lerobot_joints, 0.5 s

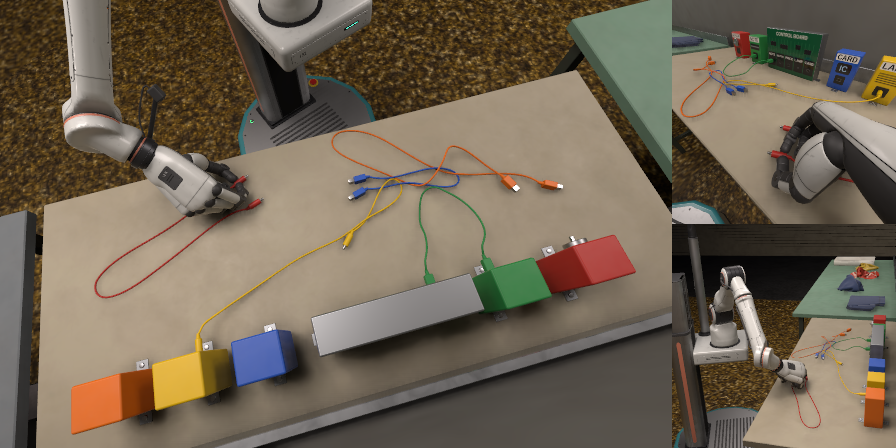R joints 70 41 97 28 78 -112, 390 -384 818, 1 51 -86, 100 -2 0, 0, tips 25 51 154, 27 78 156, 9 62 103, -14 57 92, -30 56 83. Torso joints 479. Base. Camera 815 -380 1510, -29 16 -94, 60 80 -4
{"j1.pos": 69.8, "j2.pos": 40.7, "j3.pos": 97.2, "j4.pos": 28.4, "j5.pos": 78.3, "j6.pos": -112.0, "grip.pos": 0, "thumb_x.pos": 25.0, "thumb_y.pos": 51.0, "thumb_z.pos": 154.0, "index_x.pos": 27.5, "index_y.pos": 77.6, "index_z.pos": 155.8, "middle_x.pos": 8.9, "middle_y.pos": 61.5, "middle_z.pos": 103.2, "ring_x.pos": -14.1, "ring_y.pos": 57.0, "ring_z.pos": 91.9, "little_x.pos": -30.1, "little_y.pos": 55.8, "little_z.pos": 82.9, "t1.pos": 478.9, "forward.pos": 0.0, "left.pos": 0.0, "turn_left.pos": 0.0}

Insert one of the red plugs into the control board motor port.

{"j1.pos": 69.5, "j2.pos": 32.6, "j3.pos": 100.4, "j4.pos": 28.1, "j5.pos": 78.0, "j6.pos": -103.9, "grip.pos": 0, "thumb_x.pos": 25.8, "thumb_y.pos": 63.3, "thumb_z.pos": 148.8, "index_x.pos": 28.1, "index_y.pos": 66.7, "index_z.pos": 150.7, "middle_x.pos": 8.9, "middle_y.pos": 61.3, "middle_z.pos": 94.3, "ring_x.pos": -14.0, "ring_y.pos": 58.0, "ring_z.pos": 84.0, "little_x.pos": -29.7, "little_y.pos": 57.9, "little_z.pos": 76.2, "t1.pos": 479.0, "forward.pos": 0.0, "left.pos": 0.2, "turn_left.pos": 0.0}
